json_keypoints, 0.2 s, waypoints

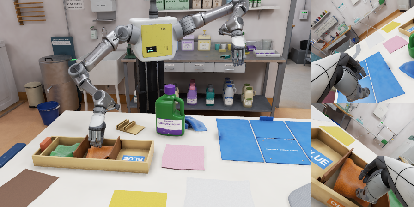R 676 -474 65, 13 -6 -99, 90 -41 14, 24, tips 16 34 133, 25 75 135, 6 73 135, -11 70 131. L 545 342 362, 0 0 -100, -97 26 0, 31, tips 15 -27 134, 25 -74 135, 7 -74 135, -11 -74 131. Base. Camera 1820 -486 746, -89 24 -40, 27 96 -4
{"right": {"points": [660.3, -467.2, 183.3, 656.1, -464.9, 61.4, 695.6, -482.9, 67.6], "thumb": [15.9, 34.3, 133.5], "index": [24.8, 75.2, 135.0], "middle": [6.4, 73.3, 134.7], "ring": [-11.0, 70.0, 131.3]}, "left": {"points": [545.1, 342.4, 481.9, 521.0, 349.0, 361.8, 569.8, 335.9, 362.0], "thumb": [14.7, -27.3, 134.4], "index": [25.0, -74.0, 135.4], "middle": [6.7, -74.2, 135.4], "ring": [-11.3, -74.3, 131.3]}, "base": [0.0, 0.0, 0.000]}

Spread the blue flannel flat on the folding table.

{"right": {"points": [655.1, -464.4, 213.9, 641.7, -458.4, 91.9, 689.4, -480.2, 97.0], "thumb": [15.0, 25.4, 134.5], "index": [24.7, 75.3, 135.0], "middle": [6.4, 75.3, 135.7], "ring": [-11.0, 76.4, 131.3]}, "left": {"points": [544.7, 342.6, 482.0, 520.8, 349.1, 361.9, 569.6, 336.1, 362.1], "thumb": [14.9, -27.4, 134.4], "middle": [6.6, -74.5, 135.5], "ring": [-11.2, -74.2, 131.8]}}
